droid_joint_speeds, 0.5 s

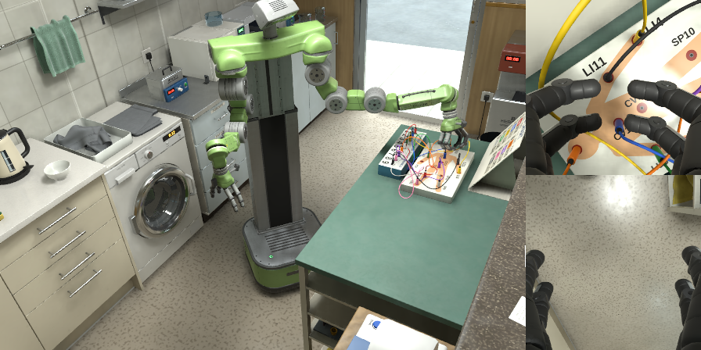R joints 26 -37 96 56 113 157 58, 396 -342 905, -2 3 -100, 88 48 0, 126, tips 18 -74 147, 18 74 147, -18 74 147, -18 -74 147. L joints 62 30 49 24 53 -108 71, 442 705 909, 38 5 -92, 11 -99 -1, 22, tips 18 19 131, 18 -19 131, -18 -18 131, -18 19 131. Torso joints 668. Base. Camera 1962 -517 2111, -80 17 -57, 27 96 -9

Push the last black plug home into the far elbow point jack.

[0.00, 0.00, 0.00, 0.00, 0.00, 0.00, 0.00, 0.00, 0.000, 0.000, 0.000, 0.000, 0.000, 0.000, 0.000, 0.000, 0.000, 0.000, 0.000, 0.000, 0.28, -1.02, 0.72, 0.55, 0.54, -0.10, -0.07, 0.82, 0.000, 0.000, 0.000, 0.000, 0.000, 0.000, 0.000, 0.000, 0.000, 0.000, 0.000, 0.000, 0.000, 0.000, 0.000, 0.000]
